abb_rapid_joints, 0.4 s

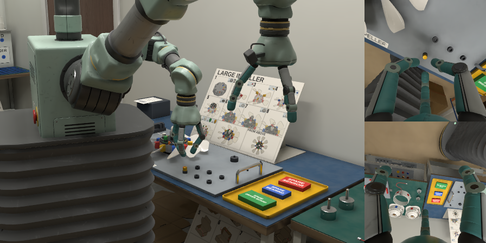R joints -17 133 25 111 -79 93 95, 389 -348 342, 0 0 -100, 0 100 0, 142, tips 0 -82 147, 71 41 147, -71 41 147. L joints 92 35 -104 126 -124 94 55, 384 130 89, -1 1 -100, 99 -14 -1, 29, tips 0 22 147, 20 -11 147, -19 -11 147. Torso joints 356. Base. Camera -135 -1200 584, 34 90 -27, 93 -36 0
T_ROB_R: MoveAbsJ [-16.7,132.5,24.8,111.2,-79.0,93.5,94.9], vmax, fine, tool0;
T_ROB_R: g_MoveTo 142.1;
T_ROB_R: Set_thumb [0.0,-81.8,146.7];
T_ROB_R: Set_index [70.7,40.8,146.7];
T_ROB_R: Set_middle [-70.7,40.8,146.7];
T_ROB_L: MoveAbsJ [92.5,34.9,-104.3,125.7,-124.1,94.1,54.8], vmax, fine, tool0;
T_ROB_L: g_MoveTo 28.7;
T_ROB_L: Set_thumb [0.0,22.4,146.5];
T_ROB_L: Set_index [19.5,-10.8,146.6];
T_ROB_L: Set_middle [-19.3,-11.2,146.6];
Set_torso [356.3];
Set_base [0.0,0.0,0.0];

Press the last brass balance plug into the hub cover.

T_ROB_L: MoveAbsJ [88.4,34.0,-106.2,124.5,-128.3,91.6,56.1], vmax, fine, tool0;
T_ROB_L: g_MoveTo 28.5;
T_ROB_L: Set_thumb [0.0,22.9,146.7];
T_ROB_L: Set_index [19.6,-11.0,146.8];
T_ROB_L: Set_middle [-19.4,-11.1,146.6];
